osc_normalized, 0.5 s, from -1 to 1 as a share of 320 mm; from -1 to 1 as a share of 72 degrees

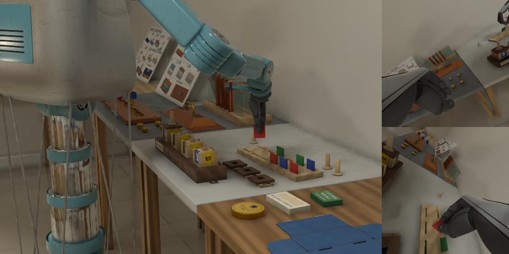R 412 -374 105, 3 0 -100, 90 44 3, 0, tips 15 40 124, 21 55 126, 4 56 125. L 338 285 217, 0 -15 -99, -94 34 -5, 12, tips 15 -33 124, 21 -60 126, 4 -61 125. Base. Camera -1142 -1380 553, 75 61 -23, 63 -78 -3

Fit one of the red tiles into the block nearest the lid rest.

[-0.492, 0.150, 0.057, 0.005, -0.008, 0.350, 1.00, 0.000, 0.000, 0.000, 0.000, 0.000, 0.000, 0.000, 0.000, 0.000, 0.000, 0.000, 0.000, 0.000, 0.000, 0.000, 0.75, 0.000, 0.000, 0.000, 0.000, 0.000, 0.000, 0.000, 0.000, 0.000, 0.000, 0.000, 0.000]
